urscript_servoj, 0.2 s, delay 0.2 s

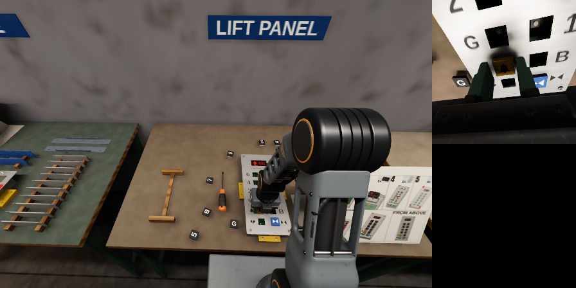R joints -2 25 138 0 17 2, 360 10 62, 0 0 -100, 0 -100 0, 36. Torso joints 579. Base. Camera 21 170 758, 70 3 -72, 4 -100 0
servoj([-0.0344, 0.4377, 2.4025, -0.0009, 0.2986, 0.0307])
rq_move(158)
set_torso([0.579])
set_base([0.000, 0.000, 0.0000])

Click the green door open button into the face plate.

servoj([-0.0346, 0.3671, 2.4091, -0.0007, 0.3629, 0.0307])
set_base([0.000, 0.000, -0.0001])
